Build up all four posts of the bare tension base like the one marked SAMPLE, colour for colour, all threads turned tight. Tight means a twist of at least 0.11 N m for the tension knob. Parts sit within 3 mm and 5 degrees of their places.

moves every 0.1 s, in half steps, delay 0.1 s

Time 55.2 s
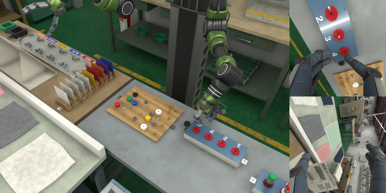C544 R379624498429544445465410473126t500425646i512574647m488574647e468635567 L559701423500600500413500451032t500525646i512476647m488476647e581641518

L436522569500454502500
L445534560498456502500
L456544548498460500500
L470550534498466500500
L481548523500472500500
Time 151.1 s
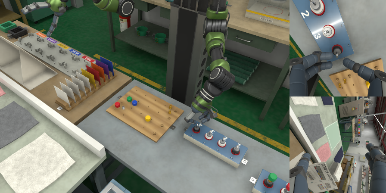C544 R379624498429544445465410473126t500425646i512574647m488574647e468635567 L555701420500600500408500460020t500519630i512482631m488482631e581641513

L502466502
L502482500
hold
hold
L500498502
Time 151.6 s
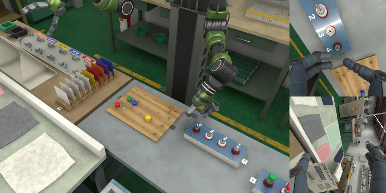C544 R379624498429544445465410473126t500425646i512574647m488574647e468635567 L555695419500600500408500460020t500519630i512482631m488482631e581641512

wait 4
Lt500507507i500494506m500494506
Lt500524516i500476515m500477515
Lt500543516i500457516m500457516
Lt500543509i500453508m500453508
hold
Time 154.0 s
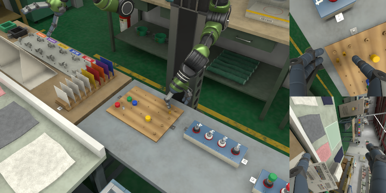C544 R379624498429544445465410473126t500425646i512574647m488574647e468635567 L533706453501600500408501460060t500539646i512463647m488462647e591640536

L475524544t500488500i500512500m500512500
L484520528t500488500i500512500m500512500
L492514517t500488500i500512500m500512500
L497510508t500497499i500502499m500503499
Lt500488496i500509497m500510497
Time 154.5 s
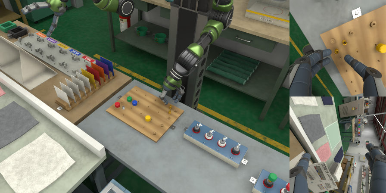C544 R379624498429544445465410473126t500425646i512574647m488574647e468635567 L528710460500600500409500460024t500521646i512480647m488479647e593639537

Lt500497500i500502500m500503500
Lt500489497i500508498m500508498
Lt500501502i500500502m500500502
Lt500496499i500503499m500504499
Lt500488495i500510497m500511497
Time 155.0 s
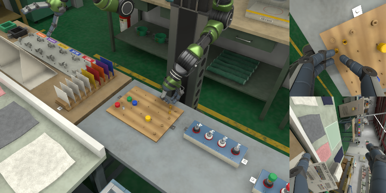C544 R379624498429544445465410473126t500425646i512574647m488574647e468635567 L528711460500600500409500460011t500513644i512485646m488485646e593639537

L500512500t500503502i500500501m500500501
L500534500t500506503i500497502
L500550500498498500500m500494502
L500548502
L502534502
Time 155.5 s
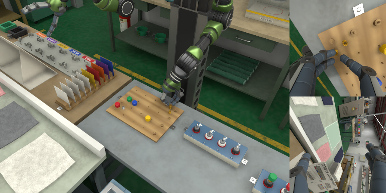C544 R379624498429544445465410473126t500425646i512574647m488574647e468635567 L528716460500600500409500459012t500515645i512486646m488486647e593639535

L502518502t500501500
hold
hold
hold
Lt500496500i500504500m500504500
Lt500495500i500505500m500505500
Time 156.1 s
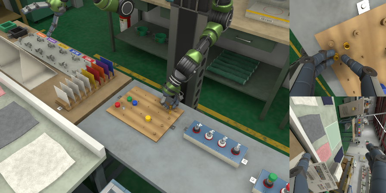C544 R379624498429544445465410473126t500425646i512574647m488574647e468635567 L528720460500600499409500459014t500516646i512486646m488485647e593639535

Lt500495500i500505500m500505500
Lt500495500i500505500m500505500
Lt500495500i500505500m500505500
Lt500500499i500505500m500505500
Lt500497499i500502499m500502499
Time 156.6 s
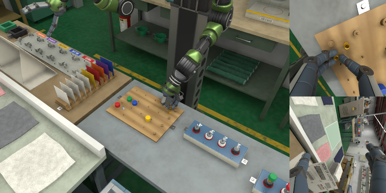C544 R379624498429544445465410473126t500425646i512574647m488574647e468635567 L528720460500600499409500459002t500510646i512492647m488491647e593639535

Lt500494497i500503498m500504498
L502496500
L504474497t500494498
L511452489i500503499
L533436461
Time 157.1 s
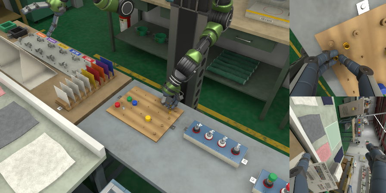C544 R379624498429544445465410473126t500425646i512574647m488574647e468635567 L528718460500600499409500459000t500509645i512493646m488491647e593639536

L558436434
L579444407
L589456396
L594466389500502500500
L596472389
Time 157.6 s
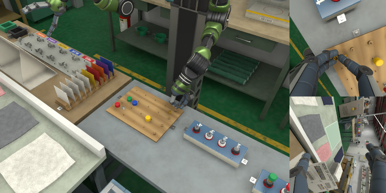C544 R379624498429544445465410473126t500425646i512574647m488574647e468635567 L541707445499600500409499459000t500509645i512493646m488491647e585641532

L598472386
L598472388
L596470389
L594472389
L589474396
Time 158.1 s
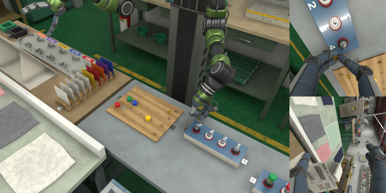C544 R379624498429544445465410473126t500425646i512574647m488574647e468635567 L560701422499600500409499460000t500509645i512493646m488491647e581641513

L584478402
L572484418
L560490432
L544498452
L530502468
